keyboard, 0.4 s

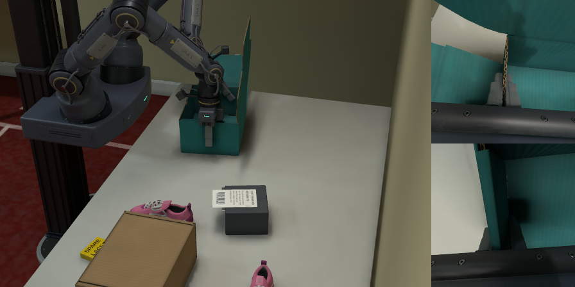R -37 996 1624, -2 99 -10, 13 10 99, 15. L 35 971 1868, 60 80 -7, -11 0 -99, 2. Base. Camera 1046, -1 53 85, 100 2 0

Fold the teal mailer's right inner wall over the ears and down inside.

R> r1 w2 i7 l1 x7 L> x2
